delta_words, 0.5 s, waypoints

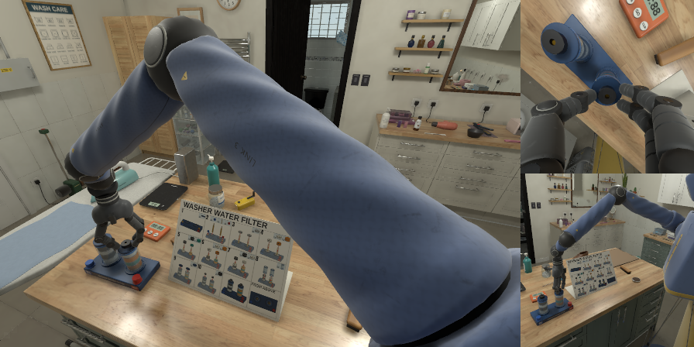R -464 619 580, -1 100 0, 89 1 45, 36, tips 0 -30 176, 15 29 178, -15 28 178. Base. Camera 780, 0 51 86, 100 0 0

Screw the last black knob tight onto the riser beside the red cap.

R down 1 ccw 26 close 9t500502500i500493500m500493500 B500500500
